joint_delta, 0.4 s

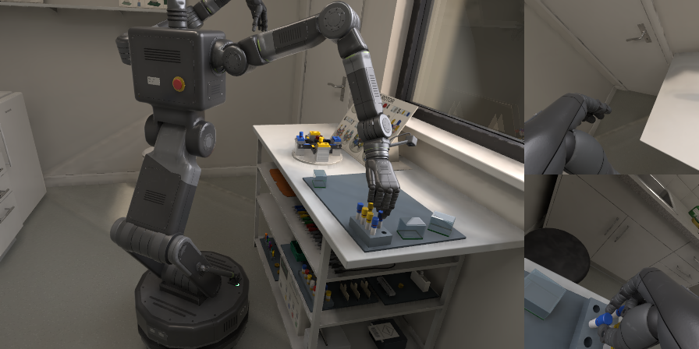R joints 3 114 -107 88 -75 19 -52, -159 -743 920, 0 0 -100, -88 -48 0, 6, tips 15 31 124, 15 61 126, 6 43 74, -10 40 66, -22 40 59. L joints 106 -4 -57 68 55 -111 59, 498 -70 1339, 0 0 -100, -100 0 0, 96, tips 15 12 123, 21 -106 124, 4 -106 125, -13 -107 122, -28 -104 102. Torso joints 377. Base. Camera -1015 -754 1367, 84 36 -41, 41 -91 4

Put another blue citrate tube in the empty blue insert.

R495494501498495496510494t501509498i502490497m500500498r500500498l501500498 B500500500
